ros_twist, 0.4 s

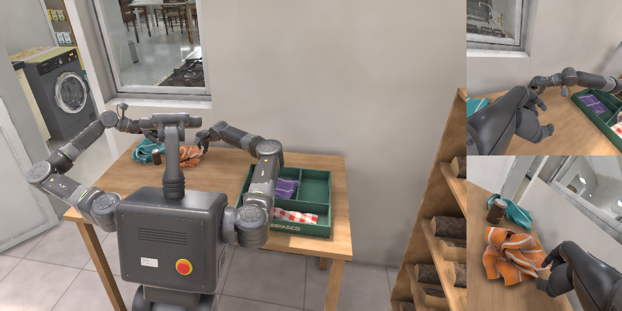R 714 122 809, 19 21 -96, 64 71 28, 11, tips 15 28 125, 15 66 126, 6 43 74, -10 40 66, -21 39 60. L 513 215 971, -21 -74 -64, -96 28 0, 17, tips 15 -24 125, 15 -70 125, 6 -43 75, -10 -40 66, -22 -39 60. Base. Camera -551 -347 1605, 82 21 -53, 20 -98 -6

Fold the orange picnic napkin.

right_twist: {linear: {x: -0.001, y: -0.003, z: -0.002}, angular: {x: 0.00, y: 0.00, z: 0.00}}
right_gripper: {position: 0.012}
right_thumb: {thumb_x: 0.000, thumb_y: 0.000, thumb_z: 0.000}
right_index: {index_x: 0.000, index_y: 0.000, index_z: 0.000}
right_middle: {middle_x: 0.000, middle_y: 0.000, middle_z: 0.000}
right_ring: {ring_x: 0.000, ring_y: 0.000, ring_z: 0.000}
right_little: {little_x: 0.000, little_y: 0.000, little_z: 0.000}
left_twist: {linear: {x: 0.001, y: -0.005, z: -0.001}, angular: {x: 0.00, y: 0.00, z: 0.00}}
left_gripper: {position: 0.017}
left_thumb: {thumb_x: 0.000, thumb_y: 0.000, thumb_z: 0.000}
left_index: {index_x: 0.000, index_y: 0.000, index_z: 0.000}
left_middle: {middle_x: 0.000, middle_y: 0.000, middle_z: 0.000}
left_ring: {ring_x: 0.000, ring_y: 0.000, ring_z: 0.000}
left_little: {little_x: 0.000, little_y: 0.000, little_z: 0.000}
cmd_vel: {linear: {x: 0.000, y: 0.000}, angular: {z: 0.000}}
